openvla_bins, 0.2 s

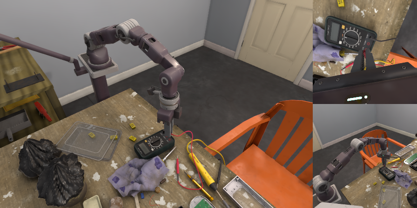R 50 114 767, 3 78 63, 42 -58 70, 8. Camera 683, 0 -75 -67

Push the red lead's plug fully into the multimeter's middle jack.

127 125 136 134 145 148 0
